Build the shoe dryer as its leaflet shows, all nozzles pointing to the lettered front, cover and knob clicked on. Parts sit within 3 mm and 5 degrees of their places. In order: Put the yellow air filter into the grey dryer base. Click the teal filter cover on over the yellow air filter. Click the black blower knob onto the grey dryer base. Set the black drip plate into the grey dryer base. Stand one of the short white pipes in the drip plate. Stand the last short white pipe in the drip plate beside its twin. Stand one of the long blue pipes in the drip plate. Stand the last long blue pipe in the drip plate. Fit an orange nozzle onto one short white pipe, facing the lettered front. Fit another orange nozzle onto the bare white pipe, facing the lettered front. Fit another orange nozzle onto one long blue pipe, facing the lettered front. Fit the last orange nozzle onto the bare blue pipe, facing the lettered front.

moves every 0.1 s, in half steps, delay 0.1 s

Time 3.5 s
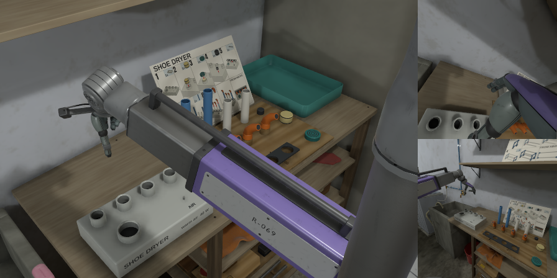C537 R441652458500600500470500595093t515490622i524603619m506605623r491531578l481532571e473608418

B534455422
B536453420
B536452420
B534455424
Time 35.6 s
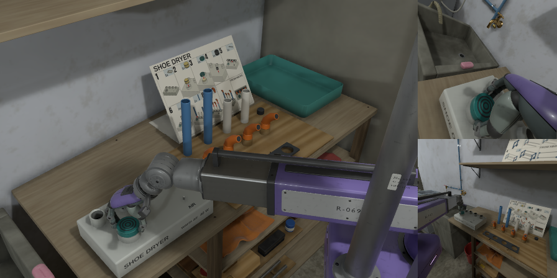C537 R448704428501600500404501529063t515507623i524585623m506584623r492529566l483531558e500651417

R504470503t500497499i499505500m501506500l499501507
R512452514t500501500m500501500r500500506l500501504
R522442533r500500505l500501503
R544438559r500500504l500501502
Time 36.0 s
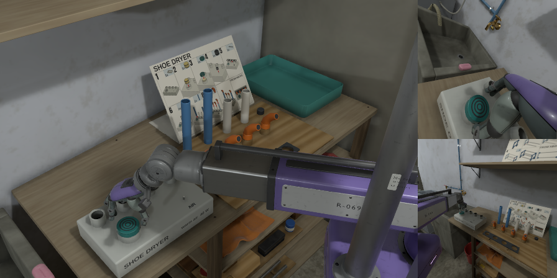C537 R449697430501600500404501529071t515504622i524590623m506590623r492530573l482531564e501647417

R560438580r499502504l500501506
R572444595
R575454599
R577462600500504500500
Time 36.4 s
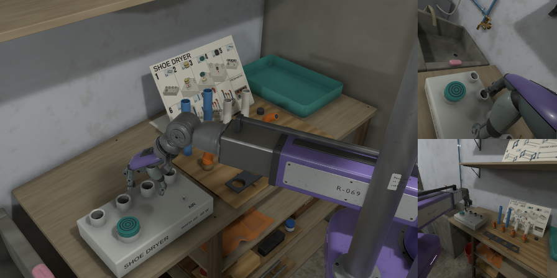C537 R461685446500600500404500529069t515505622i524590623m506589623r491531578l482532569e511637430

R579466600502510500500
R581470598502516500500l500500501
R581474598502518500500
R581476598502522500500
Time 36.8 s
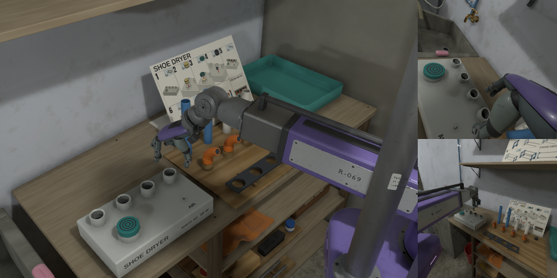C537 R478679467500600500407500536069t515505622i524590623m506589623r491532578l482532570e525631445

R581478598502524500500
R583482601500526500500
R581486600502528500500
R581488602502530500500
